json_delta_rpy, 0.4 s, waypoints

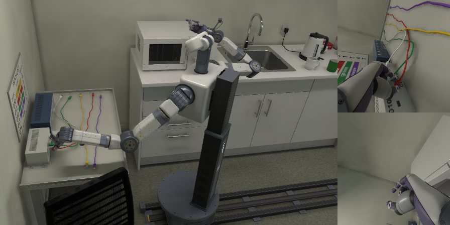R 341 -406 573, 62 69 37, 77 -63 -12, 14, tips 15 26 125, 16 67 125, 6 44 75, -10 40 66, -21 39 59. L 612 610 61, 42 32 -85, -62 79 -1, 2, tips 18 -35 124, 18 -58 125, 7 -45 63, -10 -43 56, -22 -42 51. Base. Camera -519 1539 1303, 36 -74 -57, -87 -49 8

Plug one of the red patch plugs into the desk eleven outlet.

{"right": {"position": {"x": -0.1, "y": 0.0, "z": 0.0}, "thumb": {"thumb_x": 0.1, "thumb_y": -0.3, "thumb_z": 0.1}, "index": {"index_x": -0.2, "index_y": 0.4, "index_z": 0.0}, "ring": {"ring_x": -0.1, "ring_y": 0.1, "ring_z": 0.2}, "little": {"little_x": 0.3, "little_y": 0.0, "little_z": 0.0}}, "left": {"position": {"x": 0.2, "y": 2.2, "z": 0.2}, "rotation": {"roll": 1.1, "pitch": 0.2, "yaw": -0.5}, "grip": 0.00, "thumb": {"thumb_x": 1.5, "thumb_y": -21.9, "thumb_z": -8.9}, "index": {"index_x": 2.0, "index_y": 22.0, "index_z": -9.9}, "middle": {"middle_x": 0.0, "middle_y": -0.1, "middle_z": 0.0}, "ring": {"ring_x": -0.1, "ring_y": -0.2, "ring_z": -0.3}, "little": {"little_x": 0.4, "little_y": 0.0, "little_z": 0.0}}, "base": {"forward": 0.2, "left": 0.1, "turn_left": 0.0}}
